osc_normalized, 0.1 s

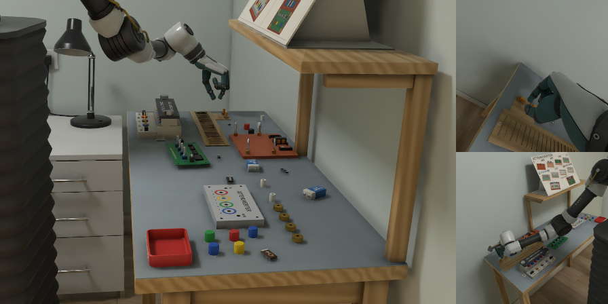R 457 -579 64, 1 -8 -100, 16 -98 8, 0, tips 15 36 124, 16 57 125, 6 44 74, -10 40 65, -21 39 59. Base. Camera -1394 -603 474, 95 -1 -31, 0 -100 4

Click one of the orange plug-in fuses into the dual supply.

[0.007, -0.034, -0.022, -0.004, 0.004, 0.003, 0.91, 0.000, 0.000, 0.000, 0.000, 0.000, 0.000, 0.000, 0.000, 0.000, 0.000, 0.000, 0.000, 0.000, 0.000, 0.000, 0.000, 0.000, 0.000]
